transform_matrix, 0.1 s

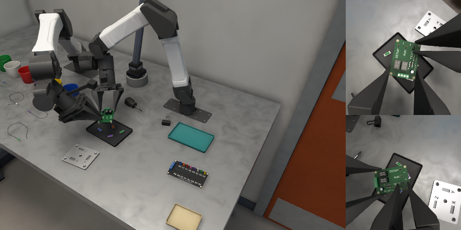R 349 104 945, -27 47 -84, 84 54 3, 16. L 296 95 933, 43 33 -84, 55 -84 -5, 49. Camera 800 672 1549, -65 -38 -66, -52 86 1
right matrix: -0.468 0.842 -0.269 0.349 0.696 0.539 0.474 0.104 0.544 0.034 -0.838 0.945; gripper: 0.016
left matrix: 0.720 0.546 0.428 0.296 0.441 -0.836 0.326 0.095 0.536 -0.046 -0.843 0.933; gripper: 0.049

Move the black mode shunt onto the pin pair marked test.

right matrix: -0.467 0.842 -0.271 0.349 0.697 0.539 0.473 0.104 0.544 0.032 -0.838 0.949; gripper: 0.019
left gripper: 0.039
